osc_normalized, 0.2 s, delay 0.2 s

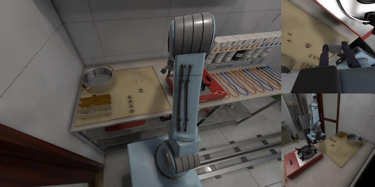R 514 -141 176, 1 0 -100, -71 -70 -1, 33. Base. Head -12 51. Camera 15 169 648, 62 -13 -77, -21 -98 0

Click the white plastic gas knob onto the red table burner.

[-0.103, -0.274, 0.002, 0.000, 0.000, 0.000, 0.99, 0.000, 0.000, 0.000, 0.000, 0.000]
